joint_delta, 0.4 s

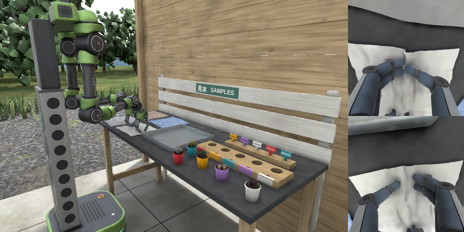R joints -23 -12 111 -16 -63 -155, 429 -103 816, -1 0 -100, -100 -1 1, 25, tips 0 -19 143, 12 22 145, -12 23 145. L joints -29 -10 109 -20 -65 -148, 428 71 814, -1 0 -100, 100 1 -1, 0, tips 0 6 137, 12 -11 142, -12 -10 142. Torso joints 654. Base. Camera -286 -1497 1320, 56 79 -25, 81 -58 -1

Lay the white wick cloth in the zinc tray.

R499500499498502502475t500514496i500485497m500484498 L500500499500501500546t500529509i500482505m500483505 B500500500
